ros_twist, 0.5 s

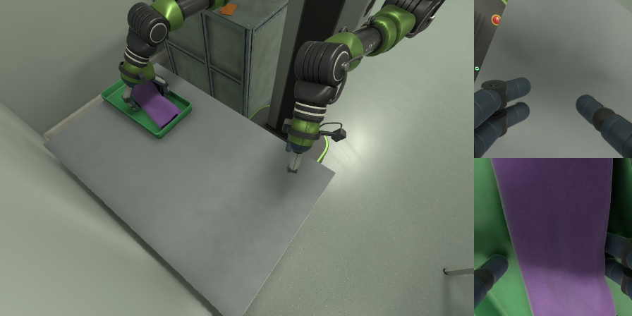R 475 -265 23, 0 0 -100, -96 26 0, 77, tips 0 -47 146, 12 46 147, -12 48 146. L 408 206 87, 0 0 -100, 91 42 0, 38, tips 0 28 146, 12 -27 147, -12 -27 146. Base. Camera 730 287 619, -39 -30 -87, -62 78 0

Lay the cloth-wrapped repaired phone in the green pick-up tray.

right_twist: {linear: {x: 0.013, y: -0.005, z: -0.003}, angular: {x: 0.00, y: 0.00, z: 0.00}}
right_gripper: {position: 0.077}
right_thumb: {thumb_x: 0.000, thumb_y: 0.000, thumb_z: 0.000}
right_index: {index_x: 0.000, index_y: 0.000, index_z: 0.000}
right_middle: {middle_x: 0.000, middle_y: 0.000, middle_z: 0.000}
left_twist: {linear: {x: 0.000, y: 0.000, z: 0.000}, angular: {x: 0.00, y: 0.00, z: 0.00}}
left_gripper: {position: 0.039}
left_thumb: {thumb_x: 0.000, thumb_y: 0.000, thumb_z: 0.000}
left_index: {index_x: 0.000, index_y: 0.000, index_z: 0.000}
left_middle: {middle_x: 0.000, middle_y: 0.000, middle_z: 0.000}
cmd_vel: {linear: {x: 0.000, y: 0.000}, angular: {z: 0.000}}
